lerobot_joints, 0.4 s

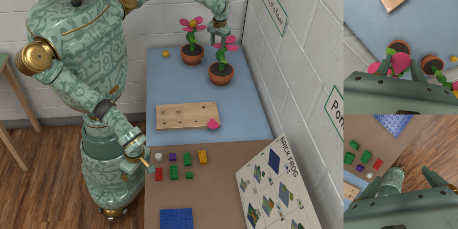R joints 40 -19 27 93 73 162 78, 477 -268 926, -5 0 -100, 0 -100 0, 110. L joints 45 85 -50 95 115 -98 -59, 384 538 986, 0 1 -100, -99 13 0, 50. Torso joints 385. Base. Camera 949 -703 1896, -40 56 -72, 84 55 -3
{"right_j1.pos": 39.6, "right_j2.pos": -19.5, "right_j3.pos": 26.9, "right_j4.pos": 93.0, "right_j5.pos": 73.1, "right_j6.pos": 161.5, "right_j7.pos": 78.2, "right_grip.pos": 100, "left_j1.pos": 45.4, "left_j2.pos": 85.0, "left_j3.pos": -49.5, "left_j4.pos": 94.8, "left_j5.pos": 114.6, "left_j6.pos": -97.5, "left_j7.pos": -59.2, "left_grip.pos": 45, "t1.pos": 384.7, "forward.pos": 0.0, "left.pos": 0.0, "turn_left.pos": 0.0}

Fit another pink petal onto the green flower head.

{"right_j1.pos": 39.6, "right_j2.pos": -19.5, "right_j3.pos": 26.9, "right_j4.pos": 93.0, "right_j5.pos": 73.1, "right_j6.pos": 161.5, "right_j7.pos": 78.2, "right_grip.pos": 100, "left_j1.pos": 44.6, "left_j2.pos": 84.7, "left_j3.pos": -49.9, "left_j4.pos": 94.4, "left_j5.pos": 113.5, "left_j6.pos": -96.0, "left_j7.pos": -60.0, "left_grip.pos": 44, "t1.pos": 384.7, "forward.pos": -0.1, "left.pos": 0.0, "turn_left.pos": 0.0}
